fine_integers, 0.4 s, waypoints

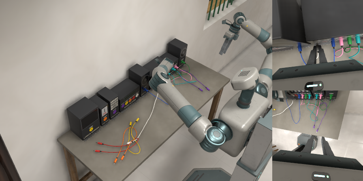R 440 -475 313, 10 25 -96, 0 -97 -25, 35. L 729 -108 60, 34 0 -94, 0 -100 0, 10. Base. Camera -281 1228 1580, 48 -54 -69, -73 -68 2
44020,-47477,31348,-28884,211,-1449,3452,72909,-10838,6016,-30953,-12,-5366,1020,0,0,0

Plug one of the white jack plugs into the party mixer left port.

44021,-47488,31341,-28884,211,-1442,3452,75189,-10849,6061,-30953,-20,-5526,0,-43,8,-1
